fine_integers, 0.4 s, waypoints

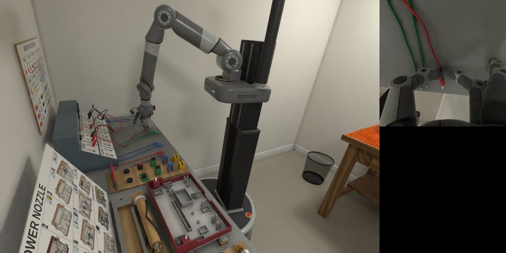R 504 -169 24, 3 -6 -100, 37 -93 7, 0, tips 0 -15 157, 30 109 169, 0 8 160, -30 114 166. Base. Camera 566 1035 609, -26 -87 -43, -96 26 6
50426,-16869,2379,30198,5789,224,28,0,-1539,15707,3034,10919,16892,0,819,16033,-3034,11403,16603,0,0,0

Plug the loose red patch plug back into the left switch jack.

53347,-17781,2055,28913,9545,493,0,0,-1068,15481,3034,9970,17457,0,235,15779,-3034,10977,16930,-4,0,0
